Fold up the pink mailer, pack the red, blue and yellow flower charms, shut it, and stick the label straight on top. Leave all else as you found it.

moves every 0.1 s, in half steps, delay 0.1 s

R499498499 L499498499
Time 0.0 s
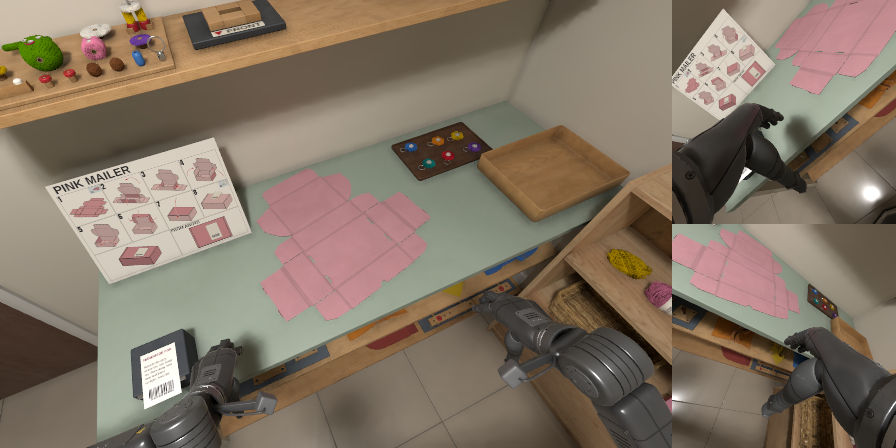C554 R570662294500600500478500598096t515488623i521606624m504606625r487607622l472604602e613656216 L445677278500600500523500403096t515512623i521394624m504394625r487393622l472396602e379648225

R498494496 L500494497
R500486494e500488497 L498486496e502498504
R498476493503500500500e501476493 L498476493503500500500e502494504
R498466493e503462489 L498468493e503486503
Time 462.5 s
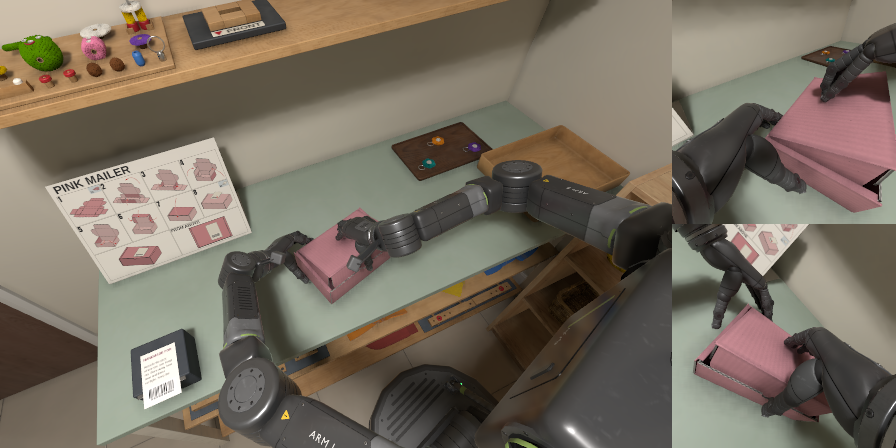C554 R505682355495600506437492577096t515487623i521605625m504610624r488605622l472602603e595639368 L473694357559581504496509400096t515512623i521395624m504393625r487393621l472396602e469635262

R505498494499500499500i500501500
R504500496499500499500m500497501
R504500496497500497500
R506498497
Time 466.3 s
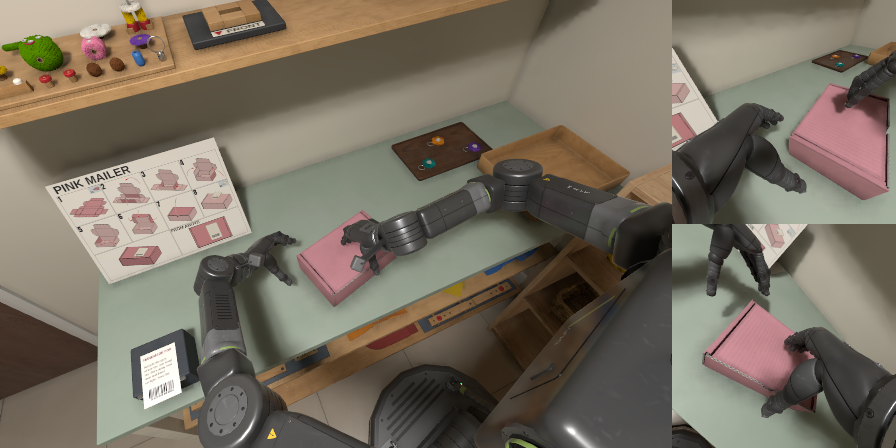C554 R509679351500600500437500578096t515488623i521606624m504603626r488607622l472604602e594637369 L461686351559580509503509400096t515512623i521395624m504393625r487393621l472396602e465631256

hold
hold
hold
hold
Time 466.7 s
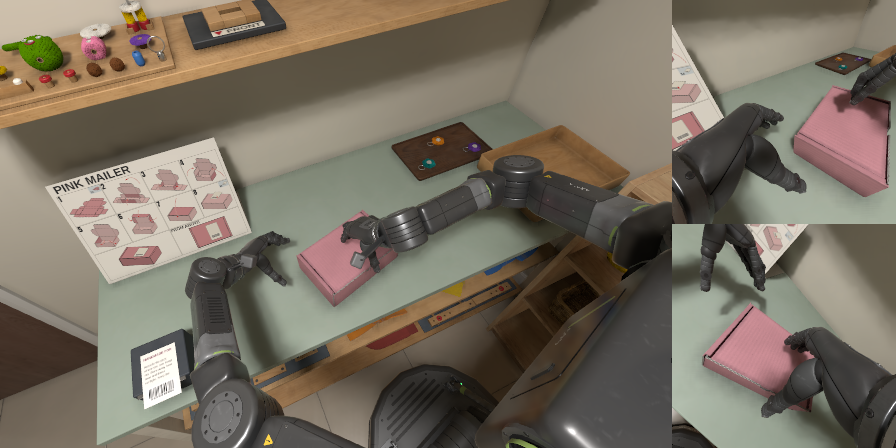C554 R509677351500600500437500578096t515488623i521606624m504606625r488607622l472604602e594636369 L459684350559580510504509400096t515512623i521395624m504393625r487393621l472396602e464630255

hold
R503496497
hold
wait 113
R509494505499492501500t500501500i500496501m500499500r500499500 L494484489507488507500t500496501i500502500m500502500r500502500l500501501
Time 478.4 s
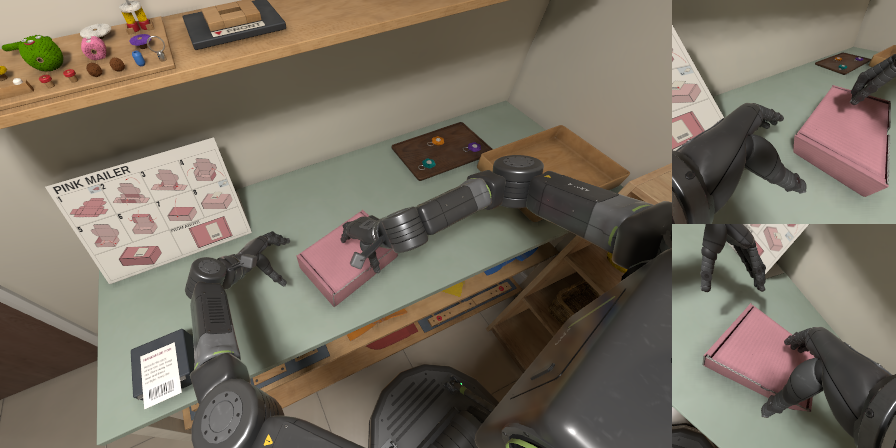C554 R509677351500600500437500578096t515488623i521606624m504606625r488607622l472604602e594636369 L459684350559580510504509400096t515512623i521395624m504393625r487393621l472396602e464630255

R514490511500484503500t500506501i500490501m500493500r500493500l500495503 L487470476515478514500t500488502i500507501m500508501r500508500l500505503e469482416
R517486514500480503500t500512501i500485501m500488500r500488500l500491505 L482462464520472516500t500483502i500511501m500513501r500513500l500509505
R517486514501480501500t500515501i500488500m500488500r500489500 L483464462520472516500t500486500i501507499m500513500r500513500
R517486516501482501500t500513500i500489500m500488500r500489500l500491504 L480470460520472516500t500490500i501505499m500511500r500513500l500508504
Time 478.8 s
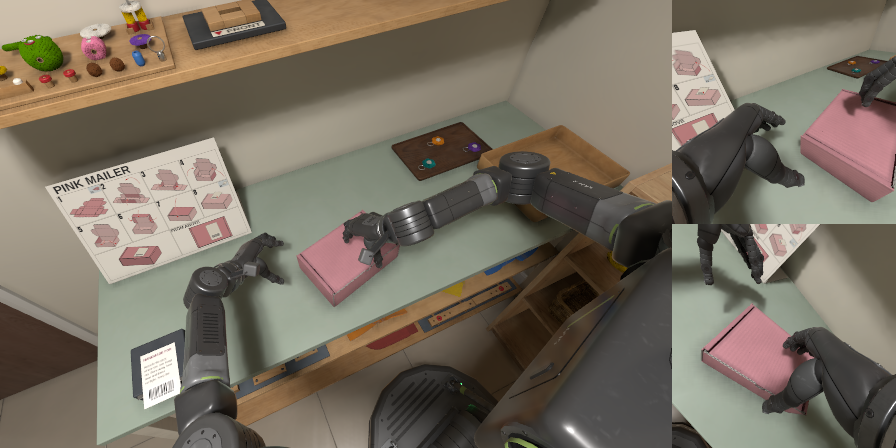C554 R511675353499600500429499571083t515497624i521592626m504597625r488597622l472598606e600634372 L456679346549583526517520404079t515499625i521406627m504404626r487404621l472402606e459627236

R518488519500482503500t500513500i500489500m500488500r500489500l500490503 L480474457520472516500t500490500i500506499m500512500r500513500l500510503
R519488521500480503500t500513500i500488500m500488500r500489500l500489502 L479476452522472515500t500487500i500510500m500512500r500512500l500510502
R520488519500480503500t500513500i500489500m500488500r500489500l500489500 L479476450522474515500t500494500i500510500m500512500r500511500l500511501
R522490521501482501500t500511500i500488500m500488500r500488500l500489500 L477480445520474516500t500497500i500511500m499505500r500505500l500510500
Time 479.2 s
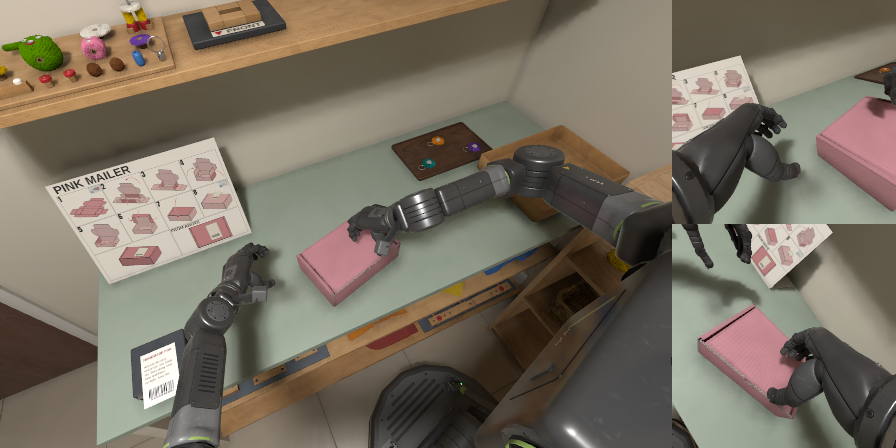C554 R514673356498600500421498562056t515511624i521580626m504584625r488585622l472586609e606633374 L451675339534583544531534411057t515487625i521414626m505417626r487418621l472413609e458625223

R522490521501482501500t500509500i500493500m500488500r500488500l500488500 L477482443520472516500t500498500i500504500m499505500r500504500l500504500
R522490521500480503500t500508500i500494500m500495500r500489500l500493500 L476486441520472516500i500505500m500503500l500503500
R523490522499480501500t500502500m500495500r500494500l500495500 L474488440520472516500t500501500i500501500m500501500e518502434
R523490522500482503500t500503500m500497500r500497500l500497500 L473492439520474516500t500495499i500506499m500502499e522510436
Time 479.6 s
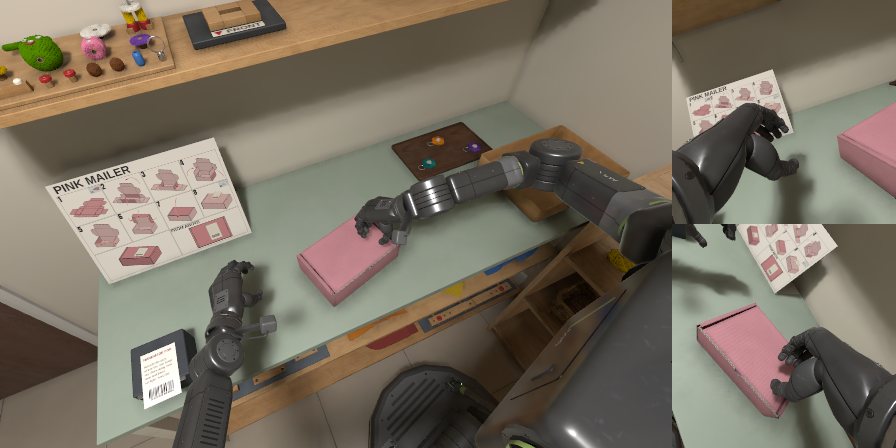C554 R518671360497600501414497550031t515524624i521569626m504570625r488570622l472572609e614631376 L445671328515578561542551425044t515483625i521423626m504425626r487424621l472421609e459621208

R523490522500482503500i500497499m500498499l500497500 L471494434519474515500t500498500i500502500m500501500e523510444
R525492523500480503500t500510498i500494499m500497499 L470494433519474515500t500494499i500504499m500502499
R526494525500478503500t500501500i500499500m500499500 L468498429515478517500t500501500i500499500m500499500
R529494527501472501500t500506499i500498500m500498500e545480504 L464500419505488518500t500501500m500499500
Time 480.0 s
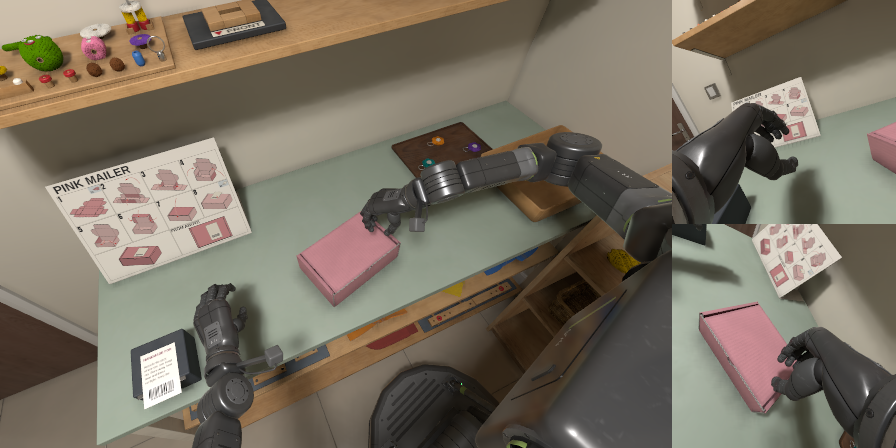C554 R522670365496600500408496538023t515528624i521564625m504567625r488567622l472569609e622628378 L437670315494570572549565441038t515480624i521427625m504426625r487425621l472423609e464622196

R532494530501468501500t500497501i500503501m500500501e548474504 L458502411496496518500
R532492530500466503500 L456504404492500517500
R531494529500468503500m500501500 L458508402491502516500
R529494530500472503500i500501500 L458512399490502513500
